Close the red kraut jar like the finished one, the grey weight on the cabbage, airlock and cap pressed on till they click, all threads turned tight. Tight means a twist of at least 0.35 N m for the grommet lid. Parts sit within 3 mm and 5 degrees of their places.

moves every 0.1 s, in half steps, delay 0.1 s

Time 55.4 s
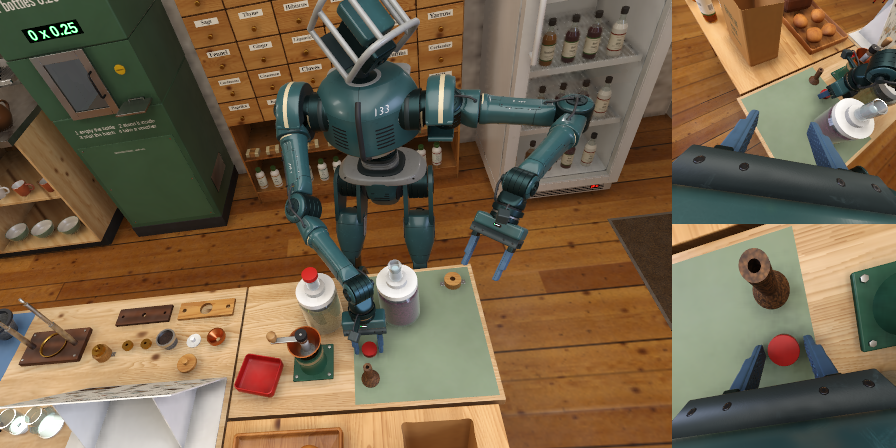C546 R474778390500597474400500502054e439715470 L545719403452571448426500567068e620682490

R500500500500500500460
R500500500500500500460
R500500500500500500490
R500500500500500500490
R500500500500500500490
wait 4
R502480499500494500500
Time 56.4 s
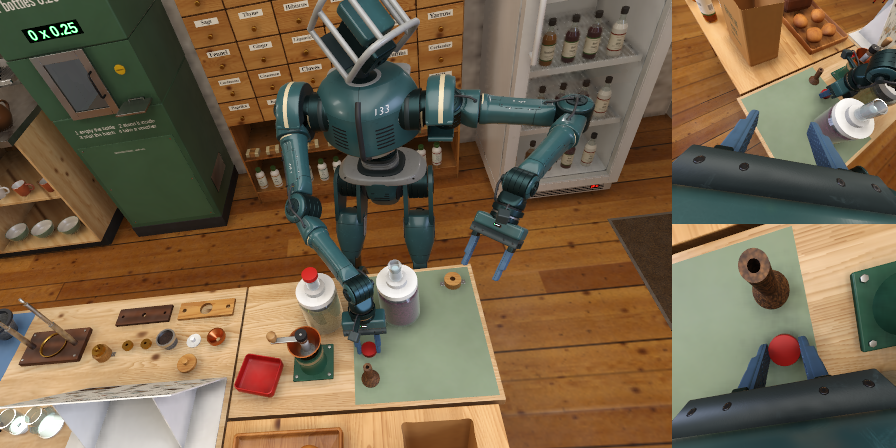C546 R474778390500597474400500502040e439715470 L545719403452571448426500567068e620682490

R503456500500486500500
R501432502503472500500
R501418504507458503500
R505406506507450503500
R510400510506448501500
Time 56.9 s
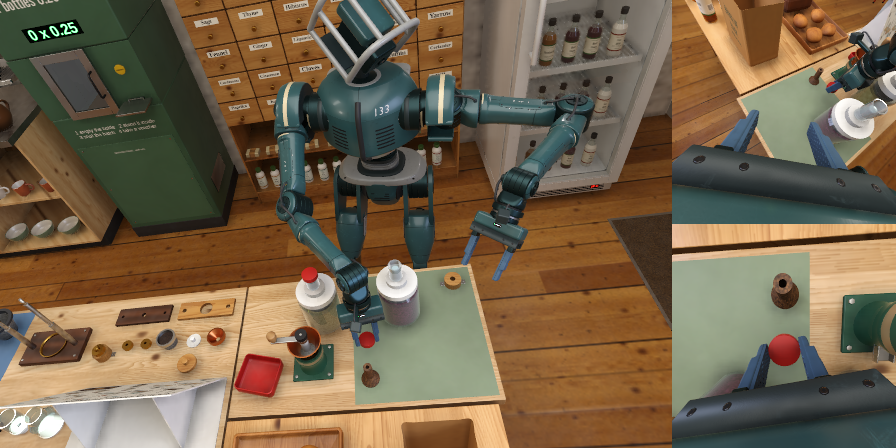C546 R475762391505597477403499477040e434712468 L545719403452571448426500567068e620682490

R510400515503448500500
R512402521503446500500
R515406528503446500500
R520408535502448499500
R527414545500446497500
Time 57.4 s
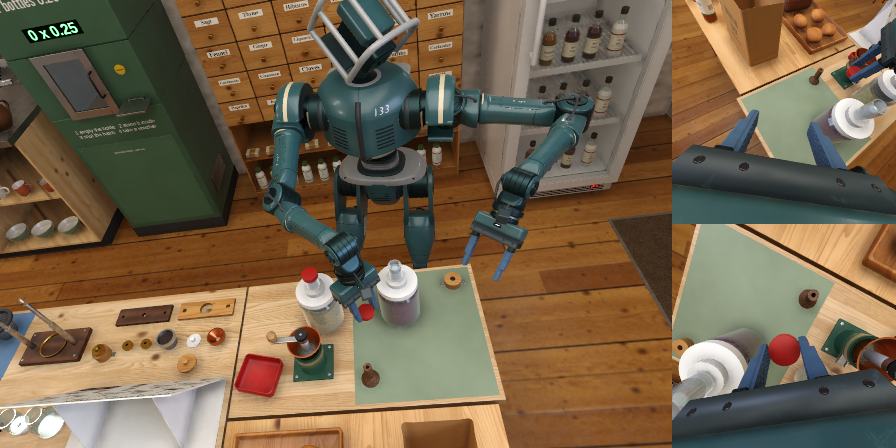C546 R478736396514598484426500433040e428701465 L545719403452571448426500567068e620682490

R532424555500446497500
R539444568499448496500
R542464576497452495500
R534486564498462497500
R525502546500472497500e485500503
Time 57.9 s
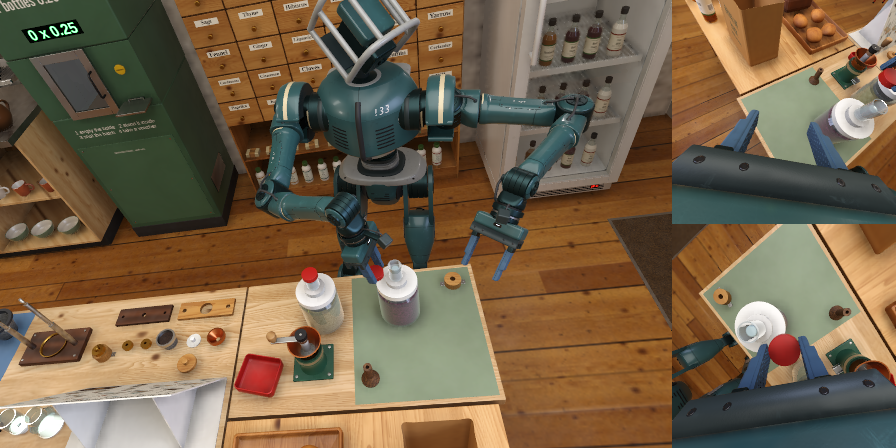C546 R487720413523597490464499407040e423697464 L545719403452571448426500567068e620682490

R515508524500484497500e493500500
Re496500501
hold
R500500500
R504500502
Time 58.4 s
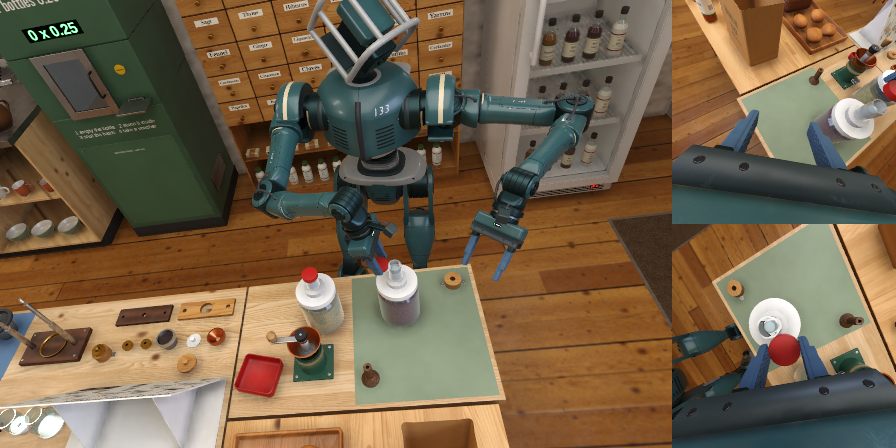C546 R490721418525596493474499404040e421697465 L545719403452571448426500567068e620682490

R521500505
R539502509
R543504508
R536508509
R521512505
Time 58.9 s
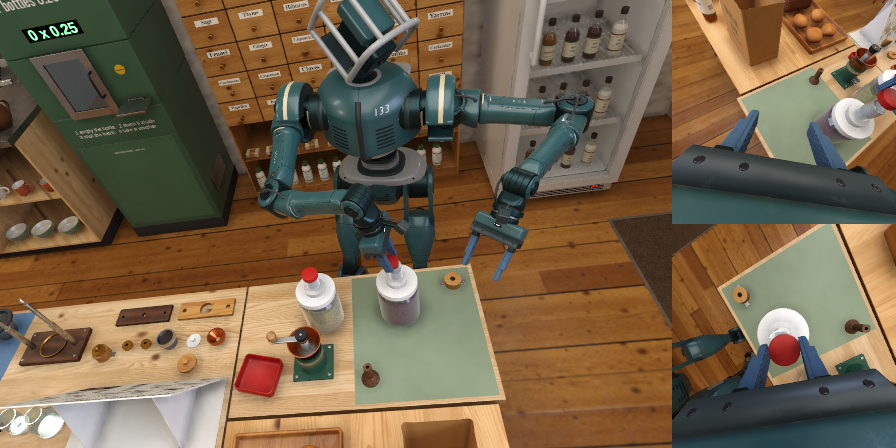C546 R497721420525596492474499404040e426697464 L545719403452571448426500567068e620682490

R507516503
R500516500
R500514500
R500510500
hold
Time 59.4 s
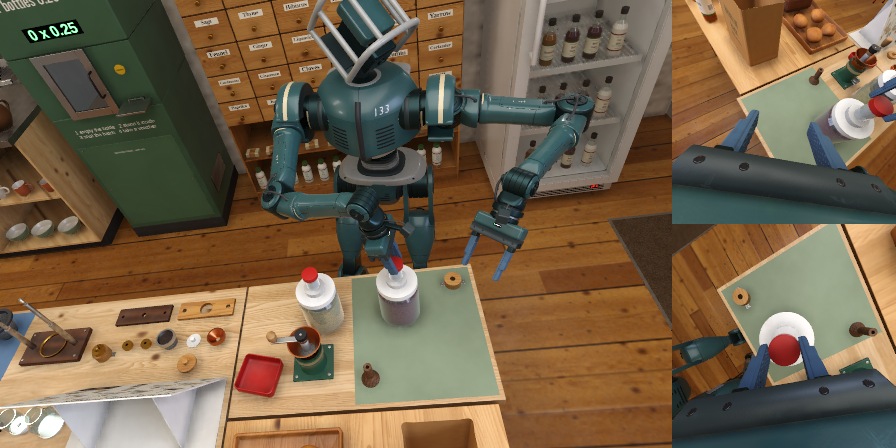C546 R499725420525596492473499404040e427699464 L545719403452571448426500567068e620682490

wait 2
R500508500
R500516500
R500524500501500502500
R500532500
R500540500
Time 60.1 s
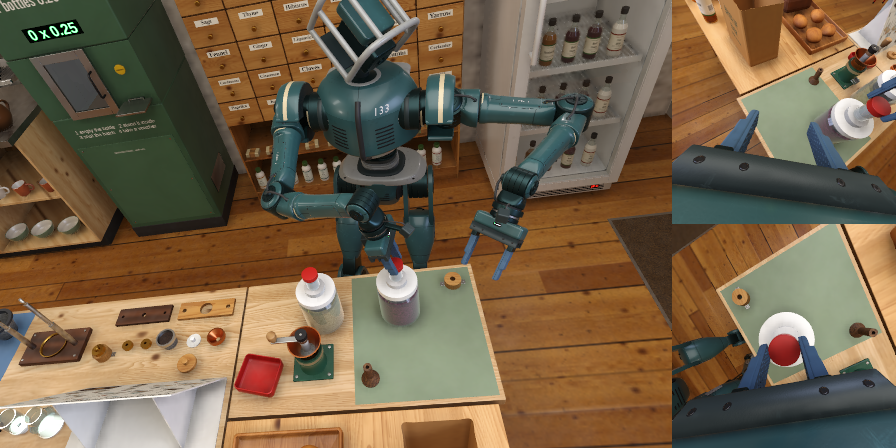C546 R499726420526596492474499404040e427699464 L545719404452570447426500567068e620682490

R500544500
R500546500
hold
hold
R500532500
R500518500
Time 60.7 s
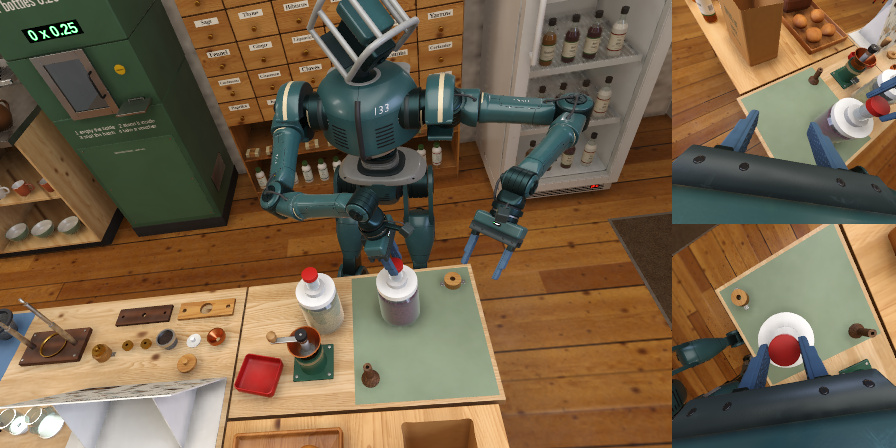C546 R499726420526596491474498404040e426700464 L545719404452570447426500567068e620682490

R500504500
R500494500
R500492500
hold
hold
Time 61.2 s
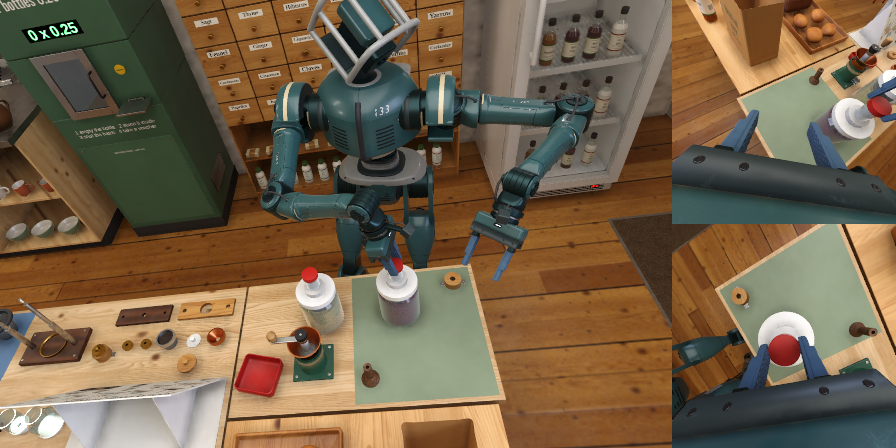C546 R499726420525597492474499404040e427699464 L545719403452571448426500567068e620682490

R501492502502500499519
hold
hold
hold
hold
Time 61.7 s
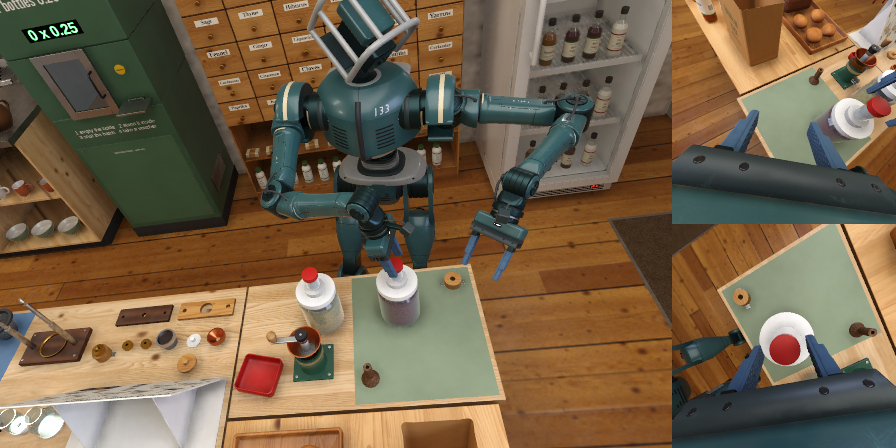C546 R499725420525596492474499404059e427698464 L545719403452571448426500567068e620682490

hold
R498490501
R496470501
R493452493
R486444481
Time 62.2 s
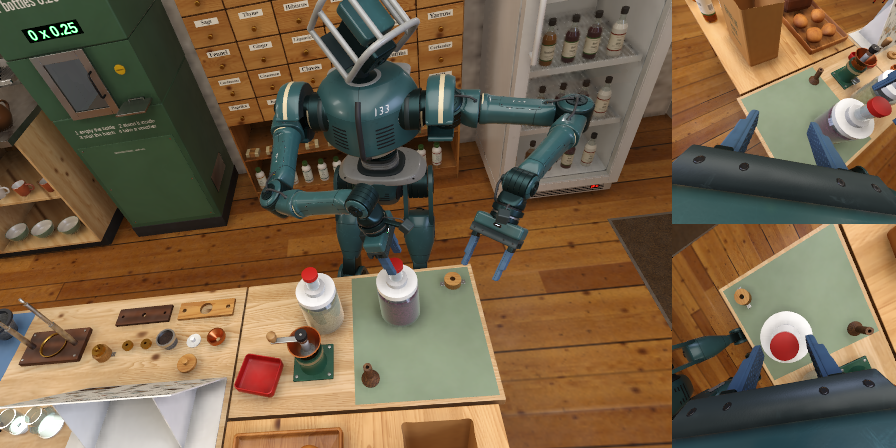C546 R498721420525596493474500404059e427697464 L545719403452571448426500567068e620682490

R475444461500502500540e510464493
R465450441500502500540
R465460437501500502540
R470472448500500500539
R481484467
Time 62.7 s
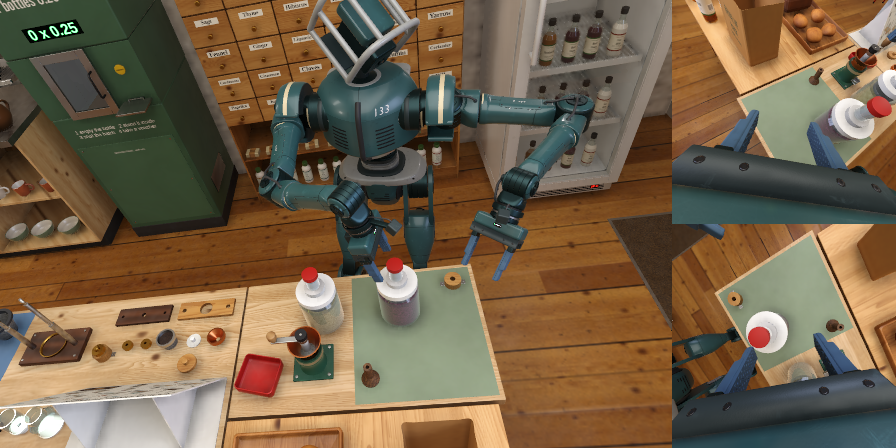C546 R491707407525597493473500404084e430686462 L545719403452571448426500567068e620682490

R492494486498500501500
hold
R500502500
hold
hold
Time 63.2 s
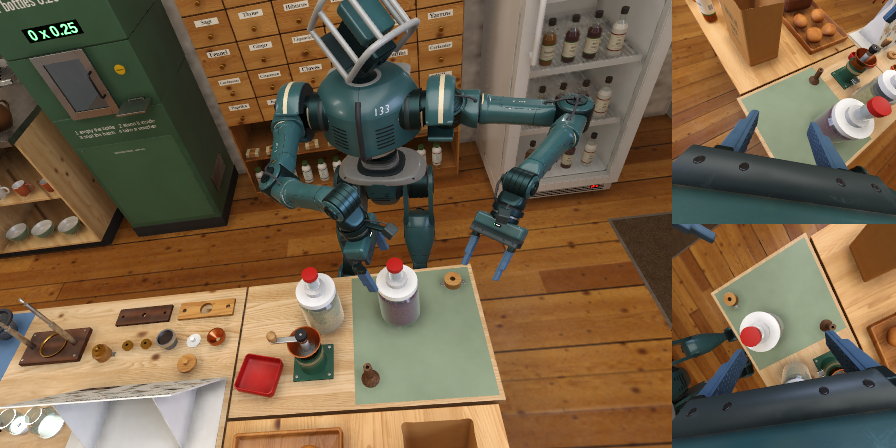C546 R489706405525597493473500404110e431682462 L545719403452571448426500567068e620682490

hold
hold
hold
hold
hold
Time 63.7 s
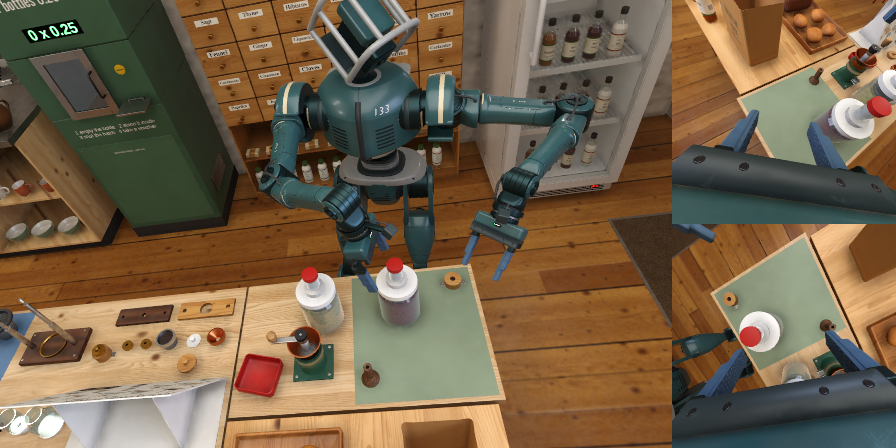C546 R489706405525597493473500404110e431682462 L545719403452571448426500567068e620682490

done
